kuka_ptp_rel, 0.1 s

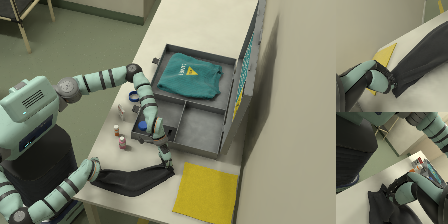R joints 101 39 -69 103 131 -77 -20, 434 54 16, 2 -3 -100, -52 85 -4, 0, tips 13 39 102, 18 47 105, 3 45 104. L joints 97 80 -81 97 90 -45 41, 666 270 17, 9 -4 -100, -94 34 -10, 0, tips 12 -38 102, 15 -49 105, 3 -46 104. Torso joints 96. Base. Camera 1063 -420 1426, -31 53 -79, 82 57 6

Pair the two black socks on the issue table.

R: PTP_REL {A1 0.01, A2 -0.17, A3 -0.05, A4 0.02, A5 -0.16, A6 0.12, A7 0.14}
R: GRIP(0.5)
R: SET_thumb({thumb_x -0.9, thumb_y -8.0, thumb_z 3.6})
R: SET_index({index_x 0.2, index_y 5.5, index_z 2.1})
R: SET_middle({middle_x -0.4, middle_y 3.5, middle_z 1.1})
L: PTP_REL {A1 0.66, A2 0.21, A3 -0.99, A4 0.27, A5 -0.09, A6 0.46, A7 0.17}
L: GRIP(0.6)
L: SET_thumb({thumb_x -1.3, thumb_y 8.0, thumb_z 3.5})
L: SET_index({index_x 0.4, index_y -5.5, index_z 2.0})
L: SET_middle({middle_x 0.1, middle_y -3.0, middle_z 1.0})
